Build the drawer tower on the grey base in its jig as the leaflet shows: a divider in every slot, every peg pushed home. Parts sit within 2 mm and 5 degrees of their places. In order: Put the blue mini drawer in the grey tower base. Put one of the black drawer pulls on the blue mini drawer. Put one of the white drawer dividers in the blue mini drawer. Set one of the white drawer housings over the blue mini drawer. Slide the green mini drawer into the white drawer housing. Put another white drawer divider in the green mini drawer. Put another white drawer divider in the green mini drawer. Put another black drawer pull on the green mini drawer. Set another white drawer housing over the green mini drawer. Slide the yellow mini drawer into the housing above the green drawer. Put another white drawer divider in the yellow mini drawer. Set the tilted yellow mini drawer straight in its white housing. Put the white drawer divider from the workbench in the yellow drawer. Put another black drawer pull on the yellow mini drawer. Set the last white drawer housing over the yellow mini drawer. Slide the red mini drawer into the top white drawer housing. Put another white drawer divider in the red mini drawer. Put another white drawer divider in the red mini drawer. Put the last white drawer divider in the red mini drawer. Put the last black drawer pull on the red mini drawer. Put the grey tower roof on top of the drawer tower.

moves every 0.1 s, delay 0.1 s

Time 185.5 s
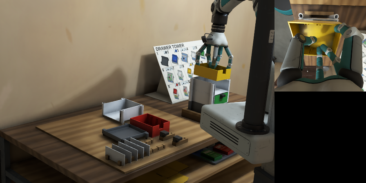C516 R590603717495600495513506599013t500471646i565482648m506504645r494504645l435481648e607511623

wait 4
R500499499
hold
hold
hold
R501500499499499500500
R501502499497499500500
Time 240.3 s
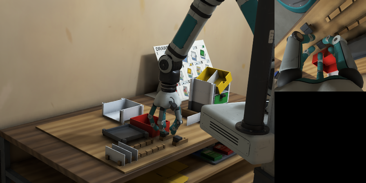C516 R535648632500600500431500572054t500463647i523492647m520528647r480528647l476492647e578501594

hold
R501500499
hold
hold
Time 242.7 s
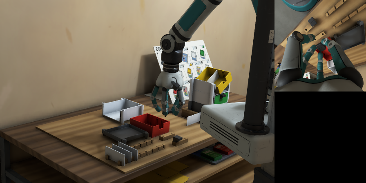C516 R537626634501600502431499572054t500463647i517495652m520528647r479528647l481495652e591492584

R526477538502499497500
R526480538502499497500
R527480539503500497500
R527480539503500497500
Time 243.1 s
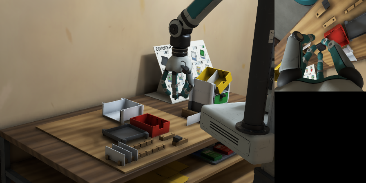C516 R548615650505600504430500572054t500463647i517495652m520528647r479528647l481495652e596491584

R528481538503500497500
R529482537503500497500
R532484536503500497500
R534486535503500497500
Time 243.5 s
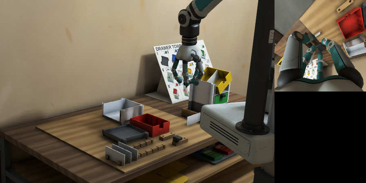C516 R560607668509599508430500572054t500463647i517495652m520528647r479528647l481495652e599491588

R536488534503499497500
R539490532503499497500
R541493529503500498500
R543496527503500498500
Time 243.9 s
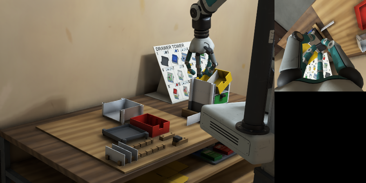C516 R575602684513598512429500571054t500463647i517495652m520528647r479528647l481495652e602493593

R544499526503500497500
R542502524503500497500
R533510519
R523517513501500499500
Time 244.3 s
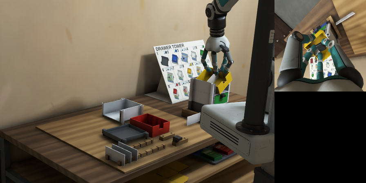C516 R594601696516598516429500571054t500463647i517495652m520528647r479528647l481495652e606494598

R513518507501500499500
R505513501
R502511499i486501495l500499501
Ri484502494l496497502
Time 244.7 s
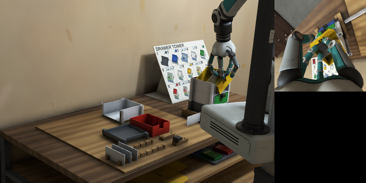C516 R600607700517597517429500571054t500463647i522495653m520528647r479528647l487497649e607496602

Ri485502494l500498500
Rl500498501
R501500501500500500500
Rl500499501
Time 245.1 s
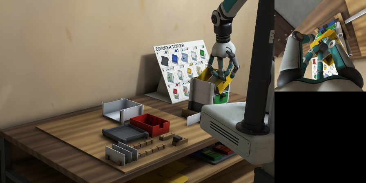C516 R601607700517597518429500571054t500463647i523495653m520528647r479528647l488498648e607496602

Rl502499499
Ri486502495l504500499
Rl504500499
hold
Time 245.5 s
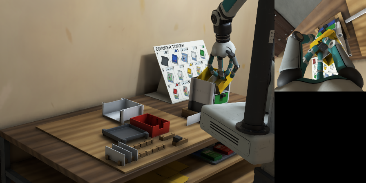C516 R600607700518597518429500571054t500463647i522495653m520528647r479528647l487498649e607496602

R500499499
R499496497
R498492496i486501495l504500498
R497490495i489501496l508500496
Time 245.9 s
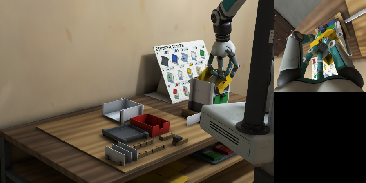C516 R600606700518597518429500571054t500463647i521495653m520528647r479528647l485498650e607496601

R496489495i492501497l511501495
R497488495l510501495
R498488496i492501497l509501496
R498489496
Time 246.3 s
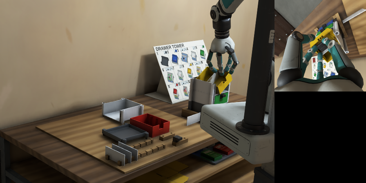C516 R599602698517597518429500571054t500463647i520494653m520528647r479528647l484498650e607494598

R498490497
R498491498
R499494498
hold
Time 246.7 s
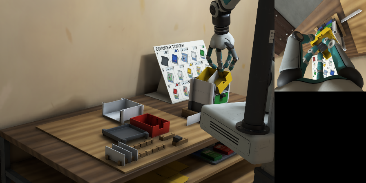C516 R597597697517597518429500571054t500463647i520494653m520528647r479528647l485498650e607493596

hold
hold
hold
R494499493
R486499485
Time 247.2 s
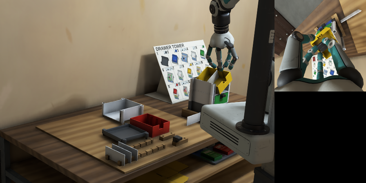C516 R597597696517597517429500571054t500463647i520494653m520528647r479528647l485498650e607493596

R478499478499501501500
R472499472497501502500
R470500470497502503500
R471500470496502503500
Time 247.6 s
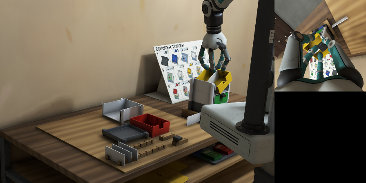C516 R586597686516598515430500572054t500463647i520494653m520528647r479528647l485498650e606491591

R473504469496502503500
R476509468496502504500
R481515466496502504500
R485519466496502503500
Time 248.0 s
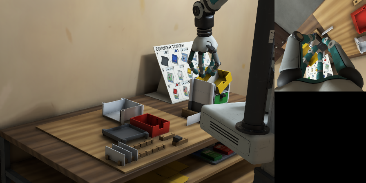C516 R574600672512599509433501574054t500463647i520494653m520528647r479528647l485498650e604490585

R487522467496502503500
R488523467496502504500
R489523467496502504500
R489523467496502504500
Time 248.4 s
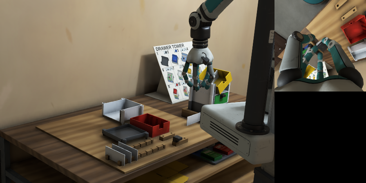C516 R567611657508600503435502576054t500463647i520494653m520528647r479528647l485498650e603489582

R488524467496502504500
R488524467496502503500
R489523467496502503500
R489524468496502504500
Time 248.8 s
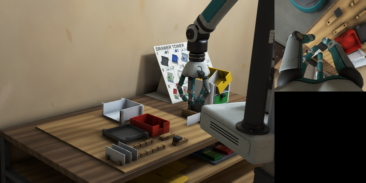C516 R561622642503600497437504578054t500463647i520494653m520528647r479528647l485498650e602489582

R491529472497502504500
R493533477497502504500
R496534486497502503500
R499533494498501502500
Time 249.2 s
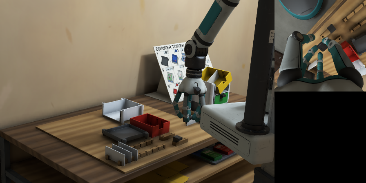C516 R557635630498600493440505580054t500463647i520494653m520528647r479528647l485498650e597491585

R501525498
R501515499
R501506499
R501501499
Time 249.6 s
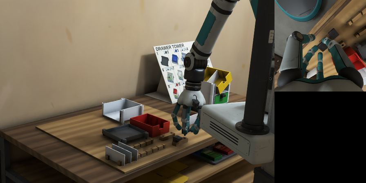C516 R557646629497600491440505580054t500463647i520494653m520528647r479528647l485498650e591495593

hold
hold
R501499500
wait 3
R502501499501501502500
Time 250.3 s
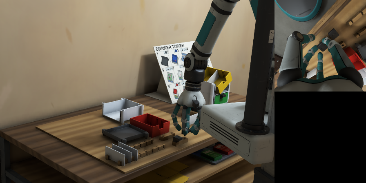C516 R557646629497600491440505580054t500463647i520494653m520528647r479528647l485498650e590496594

R502503499502501503500
R502503500502501502500
R501503499
R501503499
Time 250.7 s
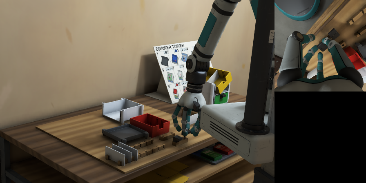C516 R557647629494600494441502581054t500463647i520494653m520528647r479528647l485498650e591496594

R501503500
R501503500
R501503500
R501503499
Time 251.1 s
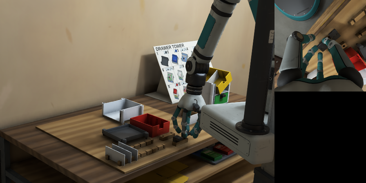C516 R557649629494600493441502581054t500463647i520494653m520528647r479528647l485498650e590496595

R501503499
R501502499
hold
hold
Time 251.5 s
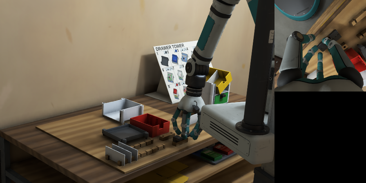C516 R557650629494600494441502581054t500463647i520494653m520528647r479528647l485498650e589497596

Ri507498500l493497500
Ri507497500l494495500
Ri507497500l494494500
Ri507497500l494496500
Ri507497500l493497500
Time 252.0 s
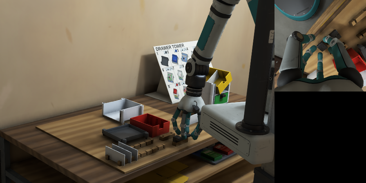C516 R557650629494600494441502581054t500463647i526492653m520528647r479528647l480494650e589497596

Ri507498499l495499499
Ri507498499l498500498
Ri507498499l500500498
Ri505498499
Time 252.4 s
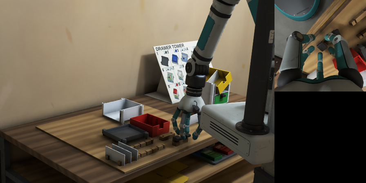C516 R557650629494600494441502581054t500463647i533489652m520528647r479528647l474492648e589497596

Ri502499498
Ri499500498
Ri497501498
R502498500i496501497
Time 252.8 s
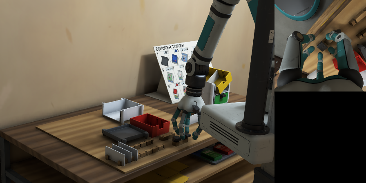C516 R557650629494600494441502581054t500463647i537488649m520528647r479528647l475492647e589497596

R502490500
R501480500500499499500
R502468502501496498500
R503459506501493498500
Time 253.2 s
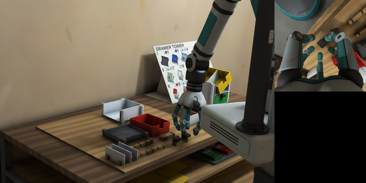C516 R557644630495600494440502580054t500463647i533489647m520528647r479528647l475492647e591495593

R506459514501489496500
R510464523501486494500
R512470530502484494500
R513474533503484494500
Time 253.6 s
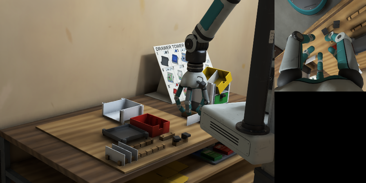C516 R560627638503600496427505568054t500463647i533489647m520528647r479528647l475492647e599490584

R514475534503484494500
R514475535504484494500
R515475535504484494500
R515475534504484495500
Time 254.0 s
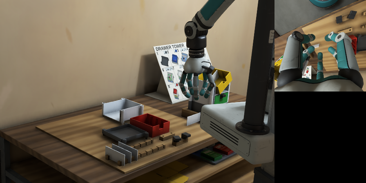C516 R566616653511599503413509548054t500463647i533489647m520528647r479528647l475492647e601490584

R514476535505484495500
R514478535505484495500
R514481537505484496500
R514483538506484496500
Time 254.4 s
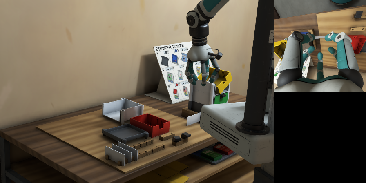C516 R572606670517598512404513525054t500463647i533489647m520528647r479528647l475492647e602490585

R514486539506484496500
R513490540506484497500
R512494541507484498500
R511498541507485498500
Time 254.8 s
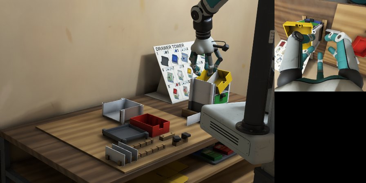C516 R577601688517595525401517502054t500463647i533489647m520528647r479528647l475492647e602492590

R510504535506488498500
R508508528504491499500
R505510516
R502510507
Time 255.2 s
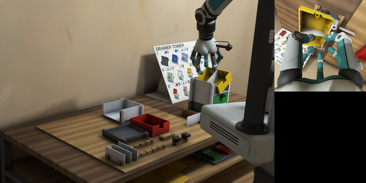C516 R581603703514593534403519486054t500463647i533489647m520528647r479528647l475492647e602495597

R501506501501500500500
hold
hold
hold
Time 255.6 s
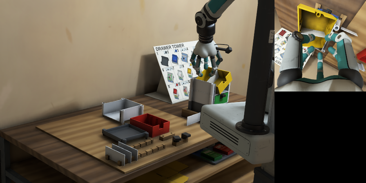C516 R581605704514593534403520486054t500463647i533489647m520528647r479528647l475492647e602496600

Rt500498500i512496500m494492501r506492501l491497499
Ri513496501m495493502r505493502l490497500
Ri513496500m491487495r509488495l489496500
Ri513496500m489485492r511485492l487496501
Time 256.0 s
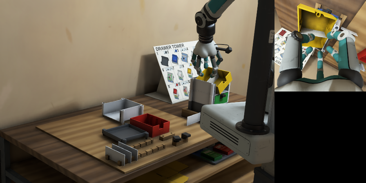C516 R581605704514593534403520486046t500462647i543486647m516522648r484522648l467489647e602496600

Ri510497499m490486491r510486491l487496500
Rm492489494r508489494l487496500
Rm493490494r508490494l488496499
Rm492491494r508491494
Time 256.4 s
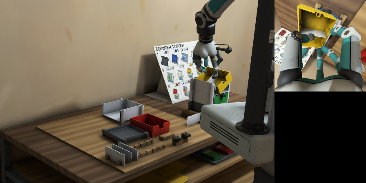C516 R581605704514593534403520486021t500461647i554482647m506506639r494506639l452485647e602496600

Rm491491493r509491493
Rm490492493r510492493
Rm489493492r511493492
Rm488493491r512493491
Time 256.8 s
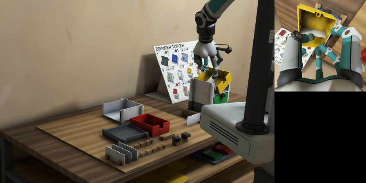C516 R581605704514593534403520486018t500461647i554482646m506497636r494497636l446482647e602496600

R502500500m488495492
R503503502
R505506503r512497493
R506508504499500501500
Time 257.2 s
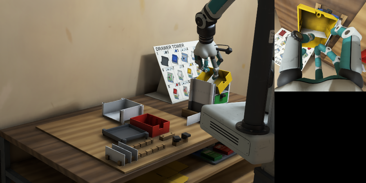C516 R581607705514593534403520486020t500461647i554482646m505493634r494494635l446482646e601496600

R506509504
R506511505
R506511504
R505508503
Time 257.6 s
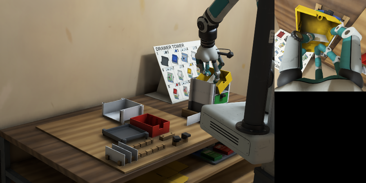C516 R584612707513593533403519486020t500461647i554482646m505493634r495494635l446482646e601498604

R504505502
R502502501
R501500500
hold
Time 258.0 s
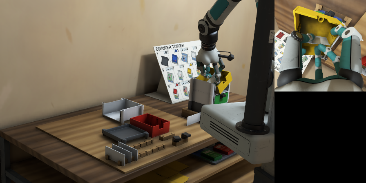C516 R585614708513593533403519486020t500461647i554482646m505493634r495494635l446482646e601499606

hold
Ri514495500l485495500
hold
Ri513496500l487496500
Ri513496498l486495498
Ri517496497l482495496
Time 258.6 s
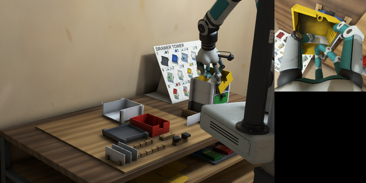C516 R584614708513593534403519486020t500461647i563479647m505493634r495494635l437479647e601499606

Ri520496496l480496496
Ri520498496l480498496
Ri521500495l479500495
Ri522501495l478501495
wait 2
R501494500
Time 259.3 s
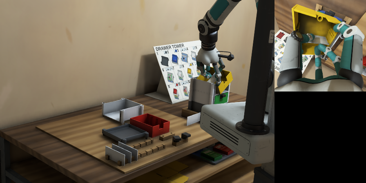C516 R585614708513593533403519486020t500461647i564479647m505493634r495494635l436479647e601499606

R501489499
R501485499
R501484499
R501484500
